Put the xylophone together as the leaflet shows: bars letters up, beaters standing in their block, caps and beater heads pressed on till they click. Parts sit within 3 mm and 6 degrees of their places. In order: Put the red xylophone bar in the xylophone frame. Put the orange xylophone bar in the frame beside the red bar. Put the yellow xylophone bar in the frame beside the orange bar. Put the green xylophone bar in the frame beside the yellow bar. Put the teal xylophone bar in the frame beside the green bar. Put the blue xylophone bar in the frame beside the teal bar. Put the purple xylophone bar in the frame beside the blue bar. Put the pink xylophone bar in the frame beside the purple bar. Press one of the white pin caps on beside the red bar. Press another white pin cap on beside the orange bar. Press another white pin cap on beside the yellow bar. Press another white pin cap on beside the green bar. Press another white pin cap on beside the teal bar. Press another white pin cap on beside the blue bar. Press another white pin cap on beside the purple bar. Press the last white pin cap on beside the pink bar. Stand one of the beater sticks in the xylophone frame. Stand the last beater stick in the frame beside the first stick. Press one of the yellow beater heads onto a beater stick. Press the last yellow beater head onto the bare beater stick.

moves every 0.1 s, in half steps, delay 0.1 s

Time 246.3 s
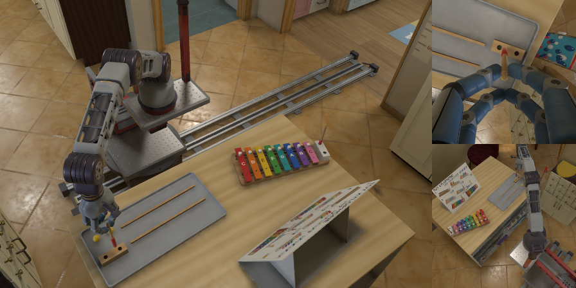C548 R424752399500600500447500415005t518491647i518512646m482507646r482495646e432678494

R602498552500482498500t500508496i500488495m500489495r500511495
R602500552502480498500t500509496i500487495m500488495r500512494
R602498554502480500500
R604500553500480500500
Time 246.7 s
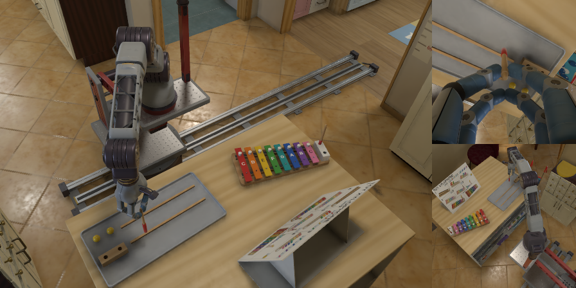C548 R446752410500600500460500409004t518492646i518511646m482507646r482495646e442668504

R602498554500478498500m500488494
R602500554502476498500
R602500552500476500500
R602500552500476500500
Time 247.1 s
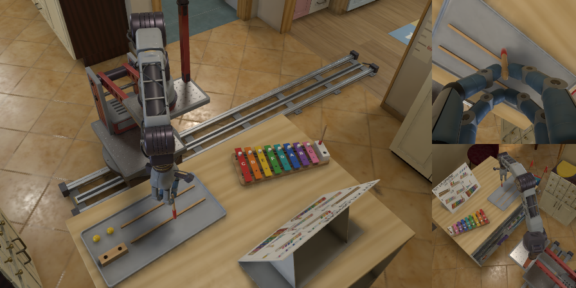C548 R468751422500600500476500403004t518492646i518511646m482506646r482495646e451663512

R602498552500476498500
R602500552500476498500
R602500554500474500500
R602500554502474500500
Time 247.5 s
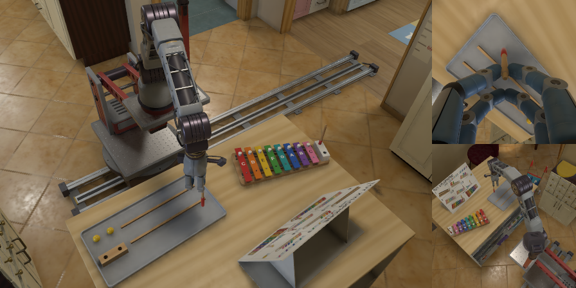C548 R490751434500600500494500400004t518492646i518511646m482506646r482495646e459660519

R602500552502474498500
R602500552500474498500
R602500554500474500500
R602500554500474500500
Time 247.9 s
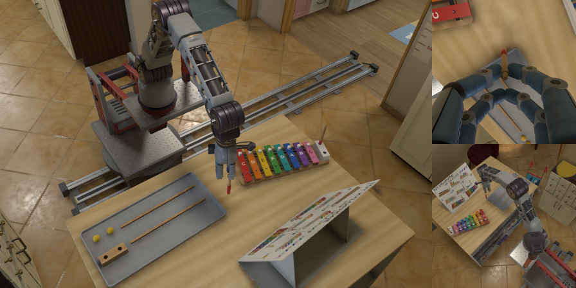C548 R512751446500600500514500401004t518492646i518511646m482506646r482495646e468660524

R602500552500474498500
R602500552500476498500
R602500552502476500500
R602500554502476500500
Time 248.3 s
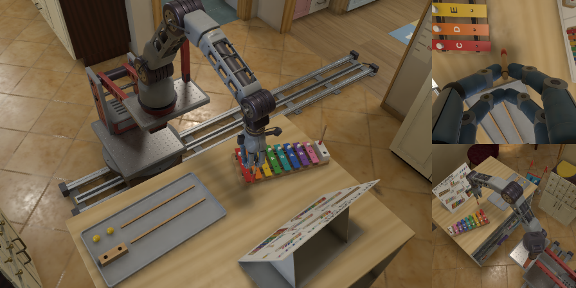C548 R534751457500600500532500405004t518492646i518511646m482506646r482495646e478662527

R602500552500476498500
R602502552500478498500
R602500552500478498500
R602500554500478500500
